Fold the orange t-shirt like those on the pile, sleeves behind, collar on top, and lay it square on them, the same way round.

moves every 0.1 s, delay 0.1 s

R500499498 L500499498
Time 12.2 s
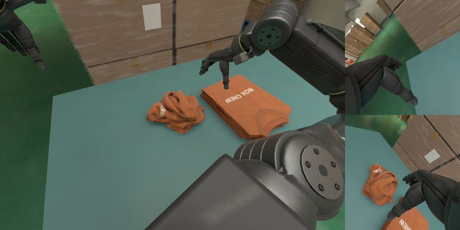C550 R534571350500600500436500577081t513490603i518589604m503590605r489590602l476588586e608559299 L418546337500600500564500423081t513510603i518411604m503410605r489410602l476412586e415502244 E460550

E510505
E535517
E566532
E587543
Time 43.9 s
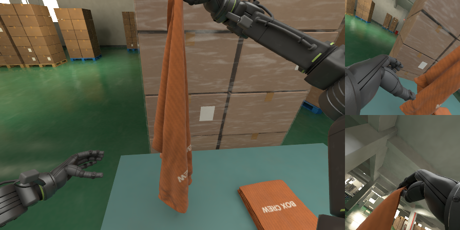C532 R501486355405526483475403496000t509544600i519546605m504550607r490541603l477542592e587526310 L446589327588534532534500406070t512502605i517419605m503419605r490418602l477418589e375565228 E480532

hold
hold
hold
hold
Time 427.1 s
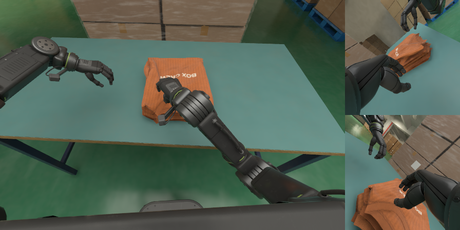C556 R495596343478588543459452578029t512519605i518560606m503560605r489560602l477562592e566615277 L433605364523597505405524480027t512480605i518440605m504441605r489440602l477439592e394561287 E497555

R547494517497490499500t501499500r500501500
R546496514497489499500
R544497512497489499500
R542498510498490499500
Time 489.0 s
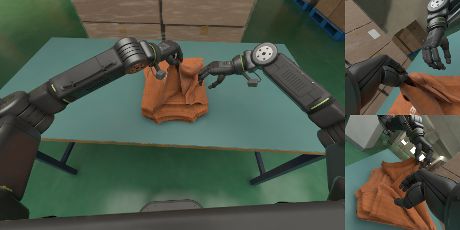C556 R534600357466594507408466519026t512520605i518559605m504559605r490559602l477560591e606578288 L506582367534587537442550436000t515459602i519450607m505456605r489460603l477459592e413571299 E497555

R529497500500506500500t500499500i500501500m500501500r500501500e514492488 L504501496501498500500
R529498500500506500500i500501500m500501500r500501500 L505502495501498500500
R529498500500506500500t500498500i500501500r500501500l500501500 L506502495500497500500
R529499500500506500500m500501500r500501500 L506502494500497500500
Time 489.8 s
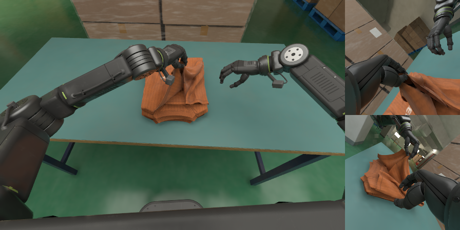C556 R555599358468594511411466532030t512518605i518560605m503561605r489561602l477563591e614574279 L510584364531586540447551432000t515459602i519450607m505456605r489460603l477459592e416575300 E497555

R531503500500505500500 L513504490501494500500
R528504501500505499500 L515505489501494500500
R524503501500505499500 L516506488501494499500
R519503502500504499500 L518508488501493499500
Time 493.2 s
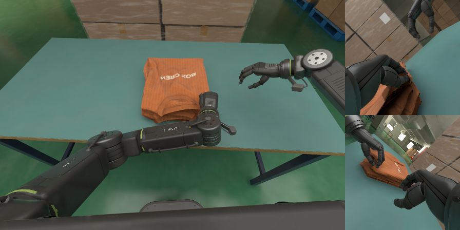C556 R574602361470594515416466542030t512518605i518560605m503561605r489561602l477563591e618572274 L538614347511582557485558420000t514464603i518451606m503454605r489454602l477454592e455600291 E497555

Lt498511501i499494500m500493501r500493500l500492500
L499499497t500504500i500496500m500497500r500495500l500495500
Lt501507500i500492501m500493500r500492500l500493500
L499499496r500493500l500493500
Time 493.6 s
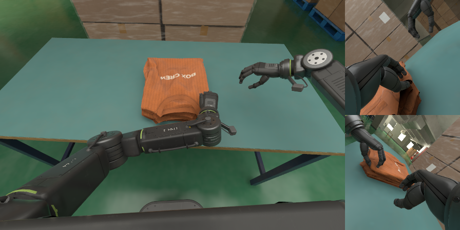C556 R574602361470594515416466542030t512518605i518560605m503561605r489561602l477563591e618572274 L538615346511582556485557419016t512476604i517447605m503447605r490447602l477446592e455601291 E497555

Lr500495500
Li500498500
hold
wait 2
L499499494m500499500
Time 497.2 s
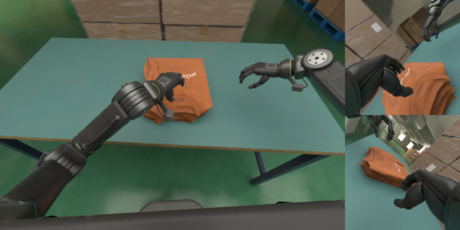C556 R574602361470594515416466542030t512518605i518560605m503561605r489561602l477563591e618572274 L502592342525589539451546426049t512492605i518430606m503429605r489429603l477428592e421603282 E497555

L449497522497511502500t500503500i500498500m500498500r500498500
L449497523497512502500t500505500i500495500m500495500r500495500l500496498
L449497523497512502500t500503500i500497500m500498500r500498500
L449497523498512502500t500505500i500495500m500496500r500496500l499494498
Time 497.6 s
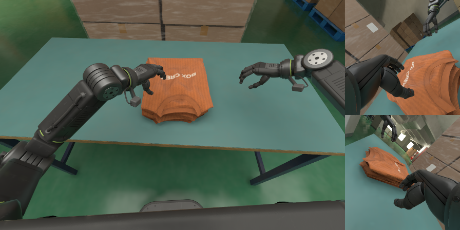C556 R574602361470594515416466542030t512518605i518560605m503561605r489561602l477563591e618572274 L485591350527591532440542432058t513496605i518425606m503425605r489425603l478425592e405594280 E497555

L449498522498511501500t500503500i500497500m500497500
L449499521498511501500t500504500i500496500m500495500r500495499l499494498
L449499520497510502500t500503500
L449501519498510502500t500504500i500496500m500496500r500495500l500496498
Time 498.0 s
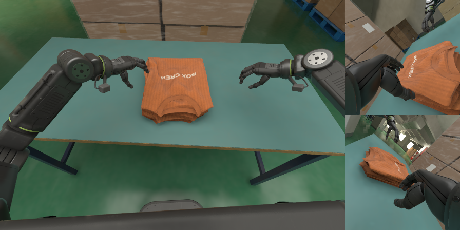C556 R574602361470594515416466542030t512518605i518560605m503561605r489561602l477563591e618572274 L468591358529592525430539440068t513501605i518420606m503421605r489420602l477420590e396586278 E497555

L449504518498509503500t500503500m500497500r500497500
L450507517498508503500t500504500i500496500m500496500r500496500l500496498
L450510516498507503500
L450512516499507503500t500504499i500497499m500495500r500496500l500496498
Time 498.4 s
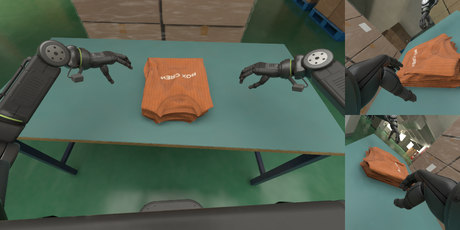C556 R574602361470594515416466542030t512518605i518560605m503561605r489561602l477563591e618572274 L450592364529594519423535447077t512506605i518415606m503416605r489415602l477417588e394582279 E497555

L451513515499507503500r500497500e504488513
L458512512499506503500t500503499i500496499m500497500r500497500l500497499e503484513
L467510509499504502500e501483511
L480505504m500499500
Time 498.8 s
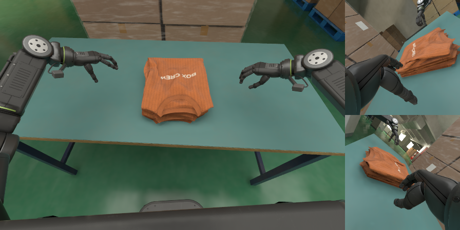C556 R574602361470594515416466542030t512518605i518560605m503561605r489561602l477563591e618572274 L433597370529595515417532454081t512509604i518414605m503411605r489411602l477413586e395578282 E497555

L491502501500501501500
hold
hold
hold
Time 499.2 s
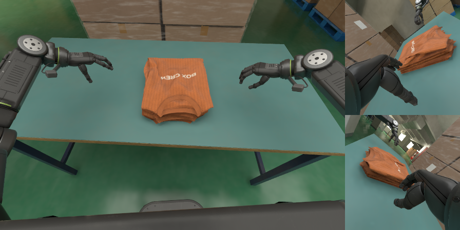C556 R574602361470594515416466542030t512518605i518560605m503561605r489561602l477563591e618572274 L428599371528595514416531455081t512510603i518411604m503411605r489410602l477414587e395575284 E497555

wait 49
R501497498t501498500i500502500m500502500r500502500l500502500 L499498497
R503494496i500503500r500503500l500503500 L498495496
R506490494500501500500t500495500i500505500m500505500r500505500l500505500 L496492493500499500500
R508487493t500498500i500502500m500502500r500502500l500502500 L495490491
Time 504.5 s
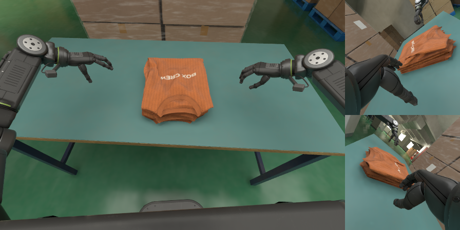C556 R575602361470594515416466542033t513517605i518562605m503562605r489563602l477564591e619572273 L428598371528595514416531455081t512510603i518411604m503411605r489410602l477414587e395575283 E497555

R509486493500502500500t500493500i500506500m500507500r500506500l500506500 L495489489500498500500
R510485493t500498500i500502500m500502500r500502500l500502500 L495489489
R509486493499502499500t500493500i500507500m500506500r500507500l500506500 L495489489
R509486492t500498500i500502500m500501500r500502500l500501500 L495489490500499500500
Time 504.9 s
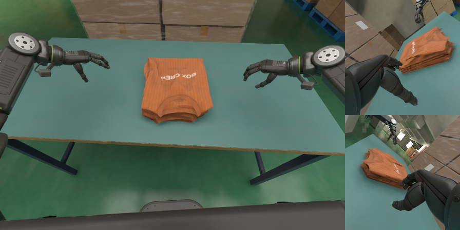C556 R578598359470594516416466543044t513511605i518567605m503568605r489568602l477570592e621569271 L427595368527595515417531454081t512510603i518411604m503411605r489410602l477414587e392575280 E497555

R509486492t500493500i500507500m500506500r500506500l500505500 L494489490
R509485492500501500500t500498500i500502500m500502500r500501500l500501500 L494488490500499500500
R510485493500501500500t500493500i500506500m500507500r500506500l500506499 L494488489500498500500
R509485493500502499500t500497500i500502500m500503500r500503500l500502499 L495488489
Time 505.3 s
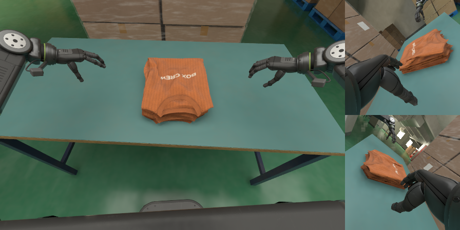C556 R581593356471594515417467545054t512506605i518573605m503572605r489573603l477575592e623566268 L425591365527595515417531453081t512510603i518411604m503411605r489410602l477414587e389573277 E497555

R509486492t500493500i500507500m500508500r500508500l500507498e505488494 L495489489
R509486492t500497500i500503500m500503500r500503500l500502499 L495489490500499500500
R510486492499501500500t500493500i500507500m500507500r500507499l500505498 L495489490
R509486493499502500500t500497500i500503500m500503500r500503499l500502499 L495489490500499500500
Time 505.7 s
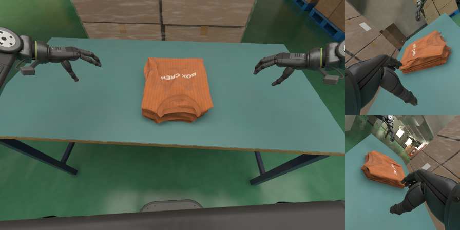C556 R584588354472595516417468546066t512500605i518579606m503579605r489579603l477580590e625562266 L423587361526595516418531451081t512510603i518411604m503411605r489410602l477414587e386572274 E497555

R508488494t500492499i500505500m500508500r500508500l499506497 L495490491500499500500
R506490495t500493499i500507499m500508500r500508500l499506497 L496492493
Rt500494499 L498495495
hold
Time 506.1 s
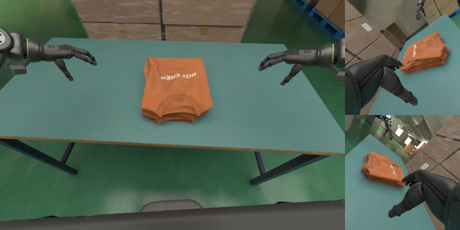C556 R587584352473595516418468548081t512492604i518586605m503587606r489588602l476585587e626560264 L421584359526595516419531450081t512510603i518411604m503411605r489410602l477414587e384571272 E497555

hold
hold
hold
hold
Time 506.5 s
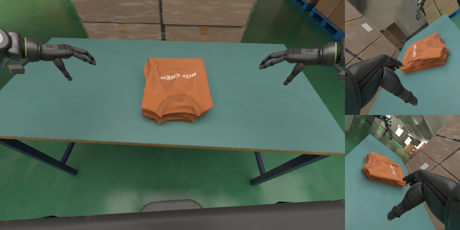C556 R588583352473595515418469548081t512490603i518589604m503590606r489590602l476588586e626560263 L421583358526595516419531450081t512510603i518411604m503411605r489410602l477414587e384571271 E497555

hold
hold
hold
hold
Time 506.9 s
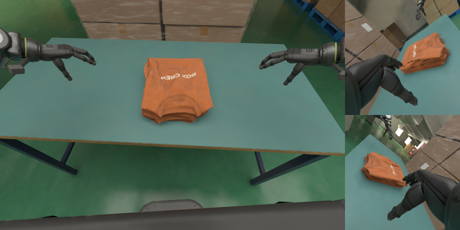C556 R588583352473595515418469548081t512490603i518589604m503590606r489590602l476588586e626560263 L421583358526595516419531450081t512510603i518411604m503411605r489410602l477414587e384571271 E497555

done
